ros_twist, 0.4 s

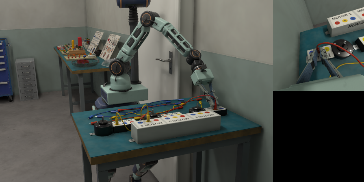R 617 317 885, 71 3 -71, 3 -100 -1, 11. Base. Camera 1827 -480 1333, -92 30 -26, 32 95 -2

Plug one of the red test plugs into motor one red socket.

twist: {linear: {x: -0.001, y: -0.002, z: -0.019}, angular: {x: -0.02, y: 0.02, z: -0.01}}
gripper: {position: 0.000}
cmd_vel: {linear: {x: 0.000, y: 0.000}, angular: {z: 0.000}}
